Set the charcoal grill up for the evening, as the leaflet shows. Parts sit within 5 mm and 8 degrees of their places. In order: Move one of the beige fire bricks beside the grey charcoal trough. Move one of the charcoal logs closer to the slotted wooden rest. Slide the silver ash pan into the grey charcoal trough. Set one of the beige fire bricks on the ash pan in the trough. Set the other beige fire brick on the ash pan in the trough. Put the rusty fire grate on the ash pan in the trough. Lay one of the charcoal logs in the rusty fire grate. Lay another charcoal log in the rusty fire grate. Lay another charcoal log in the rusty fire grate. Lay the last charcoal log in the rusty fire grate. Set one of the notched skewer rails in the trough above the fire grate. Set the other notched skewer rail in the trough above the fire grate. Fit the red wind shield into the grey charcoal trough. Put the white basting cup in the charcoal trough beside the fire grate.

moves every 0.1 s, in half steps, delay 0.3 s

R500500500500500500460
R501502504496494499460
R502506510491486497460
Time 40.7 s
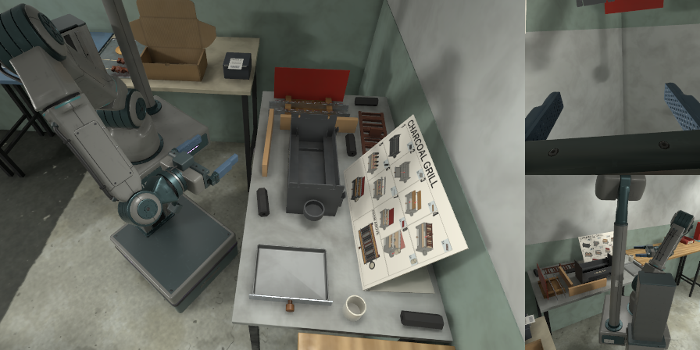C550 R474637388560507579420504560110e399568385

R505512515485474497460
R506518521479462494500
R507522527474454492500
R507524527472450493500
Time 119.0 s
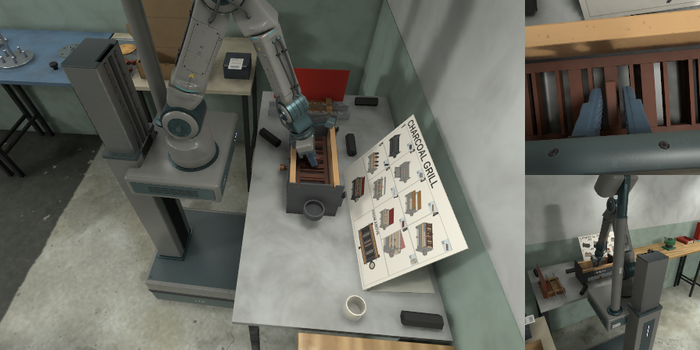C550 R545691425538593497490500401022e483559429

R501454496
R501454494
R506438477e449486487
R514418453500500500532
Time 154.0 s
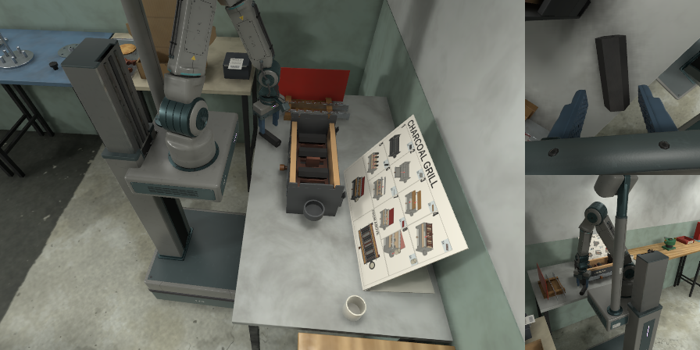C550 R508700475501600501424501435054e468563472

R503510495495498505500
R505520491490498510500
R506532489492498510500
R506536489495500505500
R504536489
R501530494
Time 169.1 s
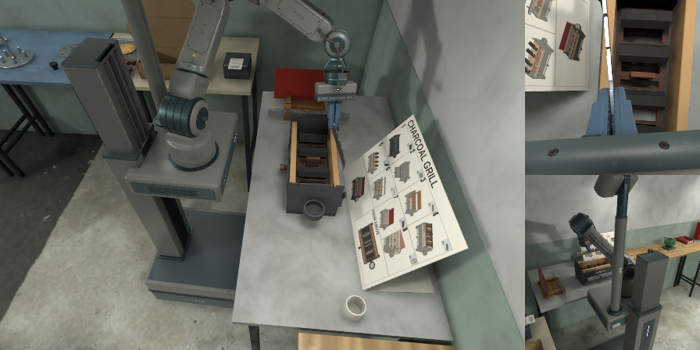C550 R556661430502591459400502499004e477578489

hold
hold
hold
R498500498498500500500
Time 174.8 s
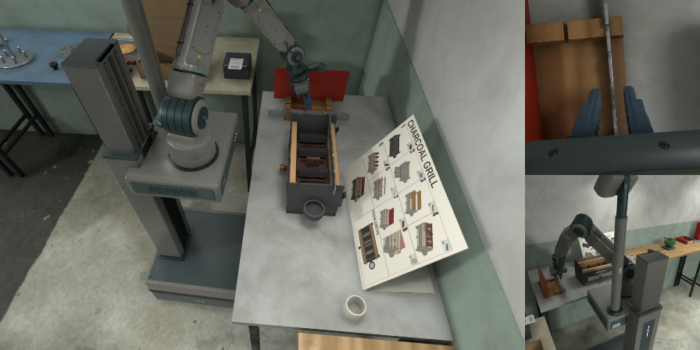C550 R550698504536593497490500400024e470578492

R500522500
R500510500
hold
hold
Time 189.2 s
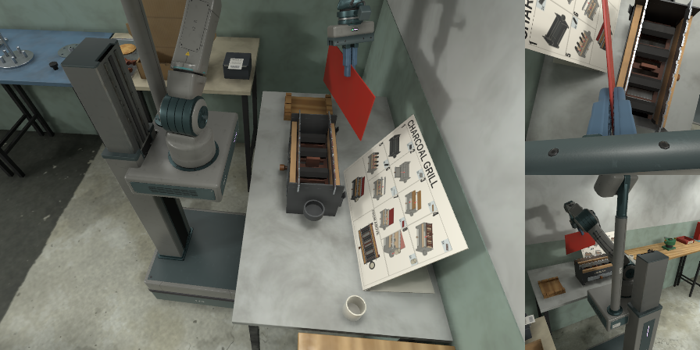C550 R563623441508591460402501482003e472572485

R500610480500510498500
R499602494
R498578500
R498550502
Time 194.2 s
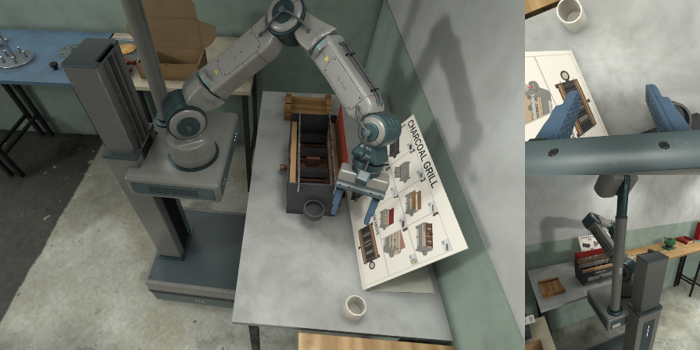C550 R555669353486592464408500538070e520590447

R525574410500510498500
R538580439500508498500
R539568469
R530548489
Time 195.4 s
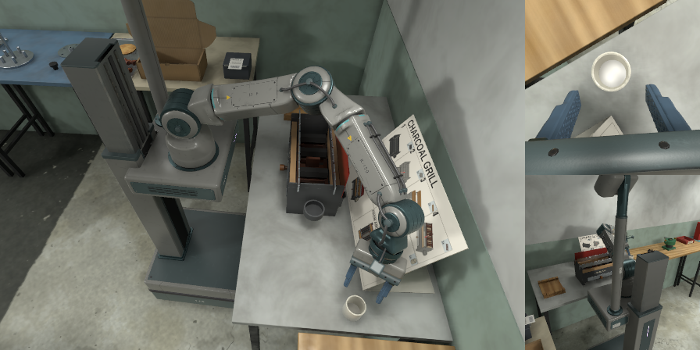C550 R562693319482593467414501551070e533615413

R491534483
R492530489e505524495
R497524492e505522495
R497518496e503514495
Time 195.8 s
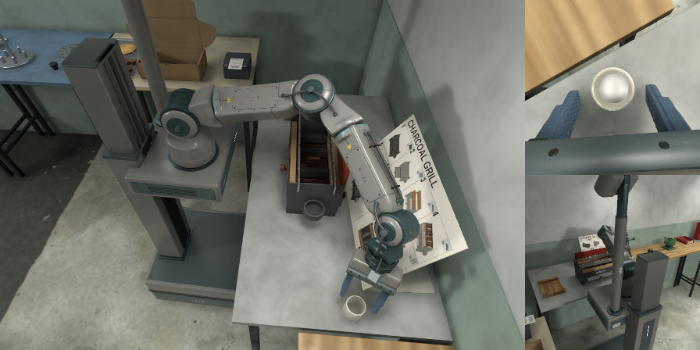C550 R559699314480591464413501550070e534619411

hold
R498504500
hold
R500500500500500500474
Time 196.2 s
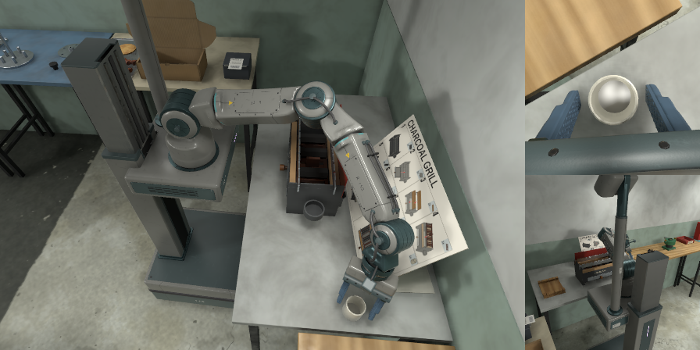C550 R558704312480591463414501550070e535623410

hold
hold
hold
hold
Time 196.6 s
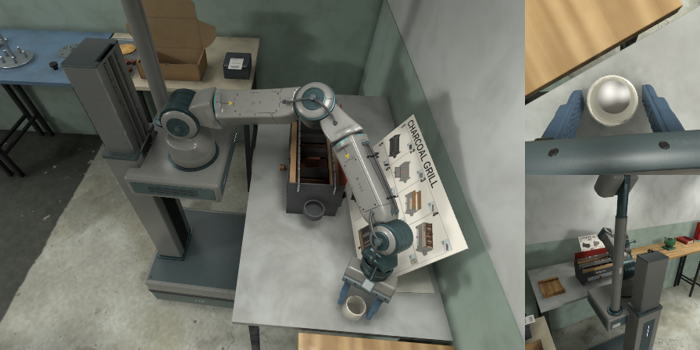C550 R558704312480591463414501550049e535623410

hold
R498478500
R499450504
R495418519500496500500
R488402539500492500500
R480408571500486500500
R470426595500482502500
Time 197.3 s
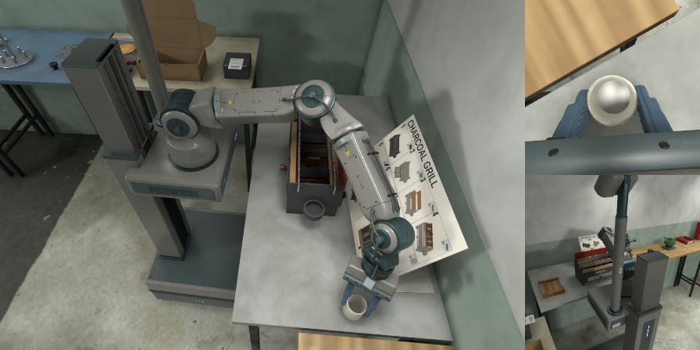C550 R558700312480591464414501550048e535621410

R465448616500480502500e463418614
R463462622500478502500e453424616
R463470626500476502500e443428614
R461472627500476502500e433430605
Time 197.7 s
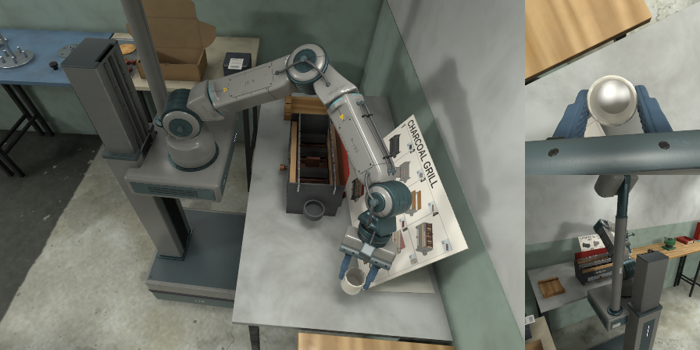C550 R554683325483591462409501542048e530603424

R461472627500476500500e422434601
R463474624500478500500
R465486616500478502500
R469502601500482502500
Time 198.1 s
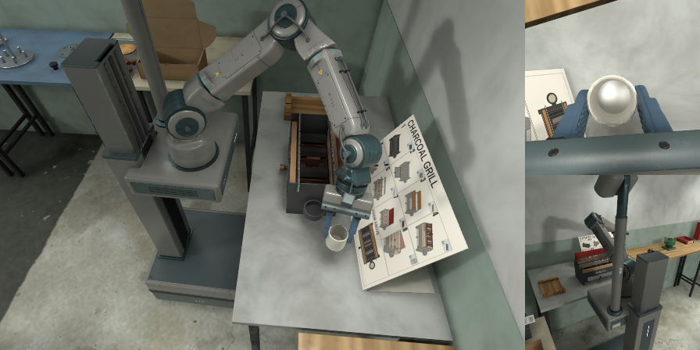C550 R547676350489591459404501527048e519588447

R481520564500488502500
R491530530
R499524506
R500510500
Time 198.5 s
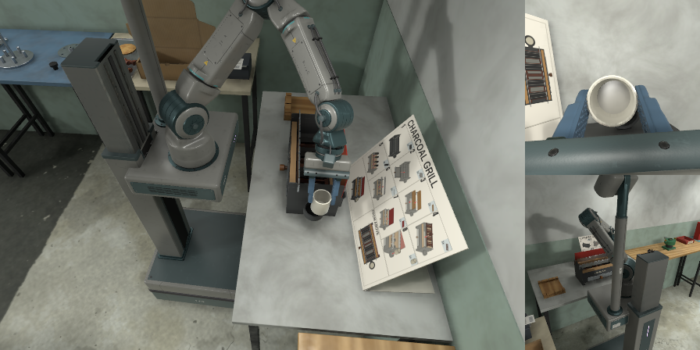C550 R540673374496591458401501512048e503578464

hold
hold
R502508498500500498500
R502516498
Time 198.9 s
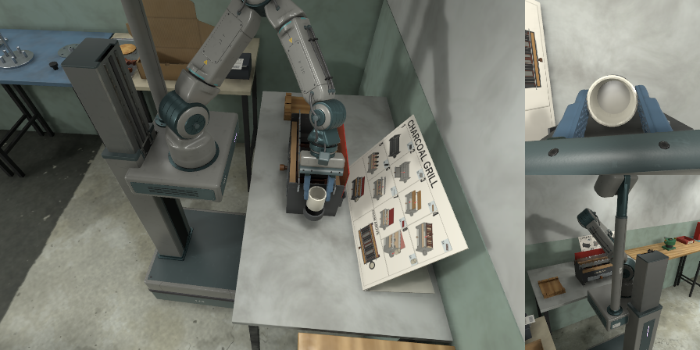C550 R539678378496591458401500510048e502578466

R500522498502498498500
R500522498
R498522498
R500524500
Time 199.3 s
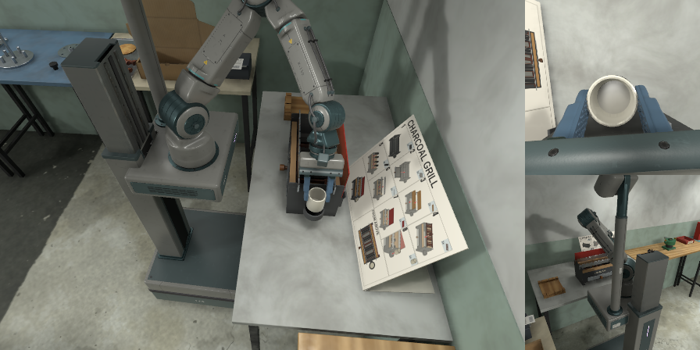C550 R539679377497591458401501510048e503579466

R500522500
R500518500
hold
hold
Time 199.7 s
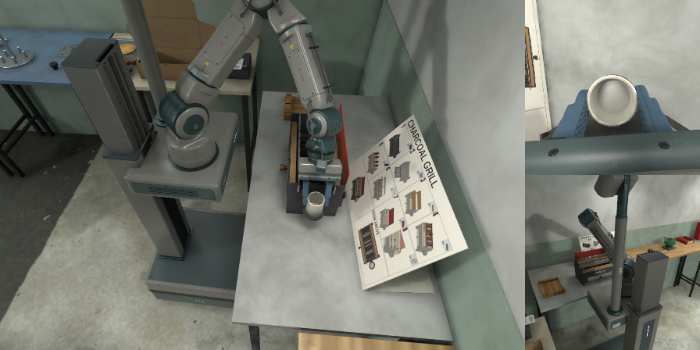C550 R539684377498591459400502509048e505579464

hold
R500500500500500500510
hold
hold
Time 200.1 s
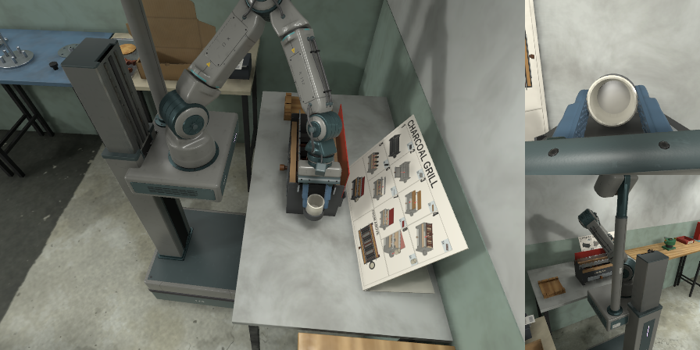C550 R539686377498591459400502509048e506580463

hold
R500498500
R500480500
R500456498
R493428493500498500500
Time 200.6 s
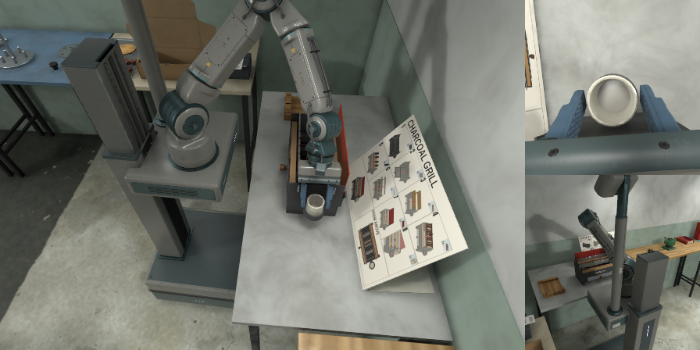C550 R539686377498591459400502509058e506580463

R478414481500496500500
R454424459500488500500
R432444437500482500540
R419462423498478500540
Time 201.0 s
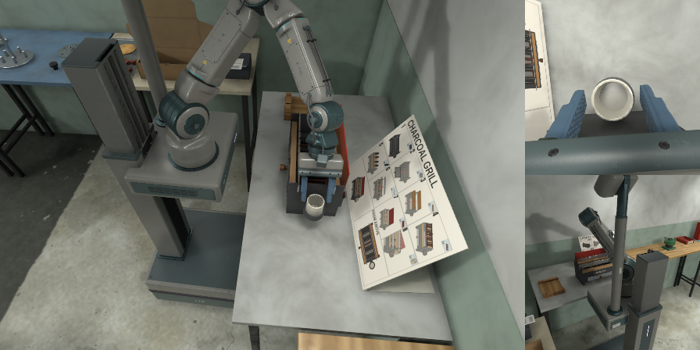C550 R538676376498591459400502508058e502577464

R415470419498478500525
R413474422498478500500
R416474423500478502500
R422476428500480502500
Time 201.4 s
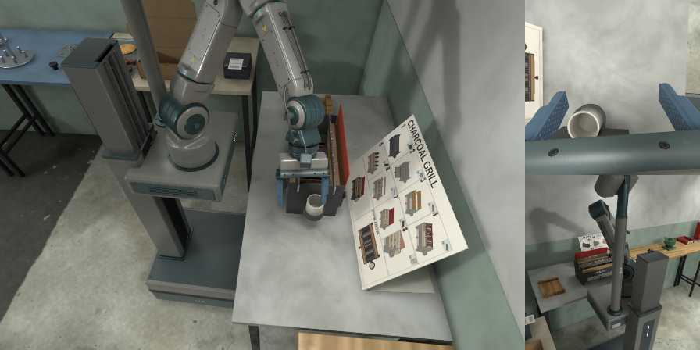C550 R524665364504591458400502495100e489565455

R432480437500482500500
R449486454498486500500
R466490469498492500500
R485494486
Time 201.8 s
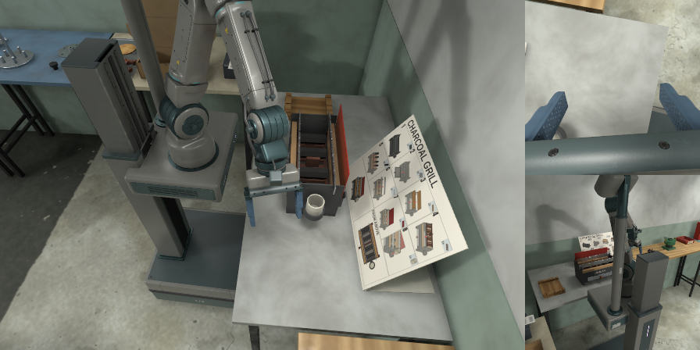C550 R507660348509591459402501481100e473556439

hold
R500500498500500500500
hold
hold
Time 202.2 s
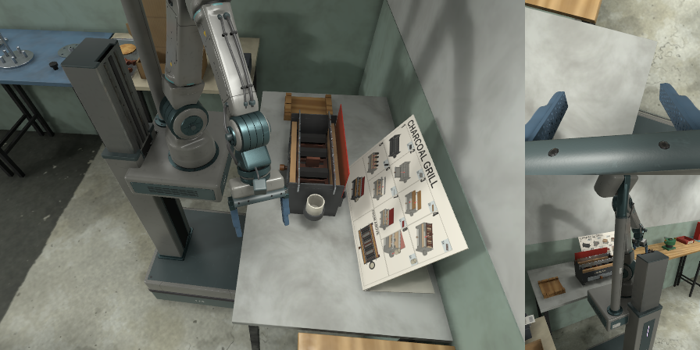C550 R501658343512591459403501475100e465553432

hold
hold
hold
hold
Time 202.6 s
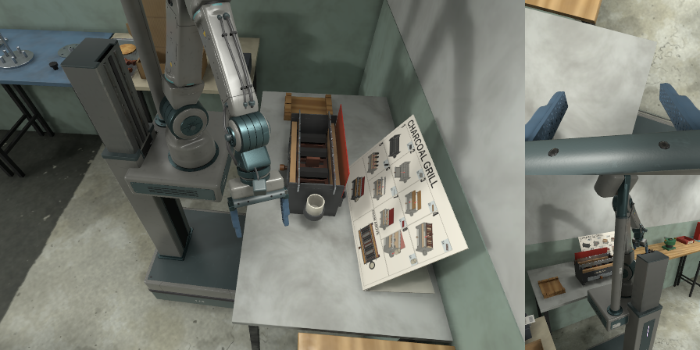C550 R501658343512591459403501475100e465553432

hold
hold
hold
hold
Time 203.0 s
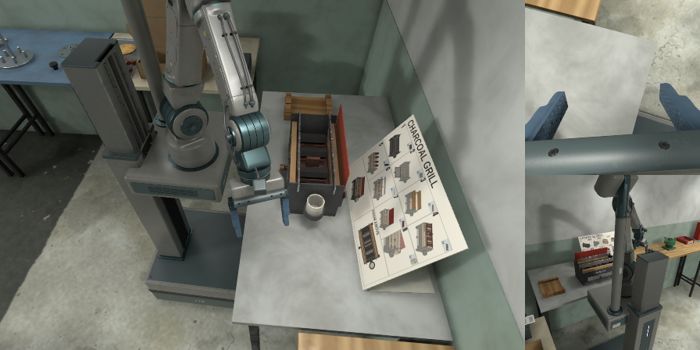C550 R501658343512591459403501475100e465553432

hold
hold
hold
hold
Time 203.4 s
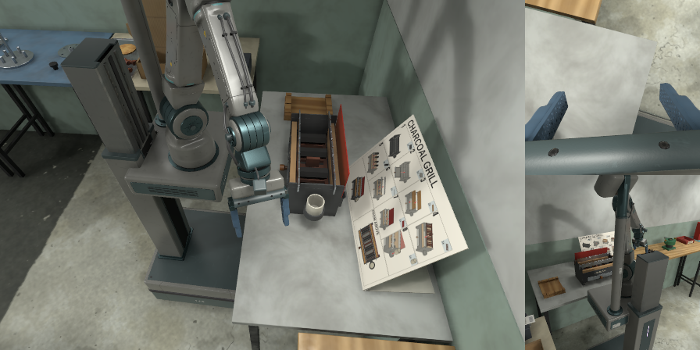C550 R501658343512591459403501475100e465553432

done
